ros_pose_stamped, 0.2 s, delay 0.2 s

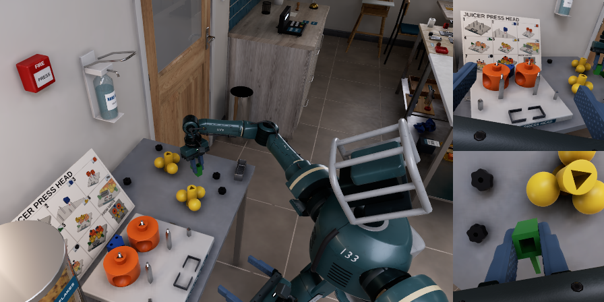R 319 -611 127, -9 15 -98, 94 33 -4, 23. L 400 -3 301, 48 -87 -7, -87 -48 -7, 110. Base. Camera 630 425 1078, -30 -72 -62, -93 36 4
right_pose: {position: {x: 0.3193, y: -0.6110, z: 0.1273}, orientation: {x: -0.576, y: -0.813, z: -0.035, w: 0.081}}
right_gripper: {position: 0.0234}
left_pose: {position: {x: 0.4000, y: -0.0031, z: 0.3015}, orientation: {x: 0.616, y: -0.394, z: 0.600, w: 0.324}}
left_gripper: {position: 0.1100}
base: {forward: 0.0000, left: 0.0000, turn_left: 0.000}

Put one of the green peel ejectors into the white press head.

right_pose: {position: {x: 0.3417, y: -0.5217, z: 0.1549}, orientation: {x: -0.607, y: -0.790, z: -0.038, w: 0.077}}
right_gripper: {position: 0.0004}
left_pose: {position: {x: 0.3999, y: -0.0029, z: 0.3014}, orientation: {x: 0.616, y: -0.394, z: 0.600, w: 0.324}}
base: {forward: 0.0000, left: -0.0002, turn_left: 0.000}
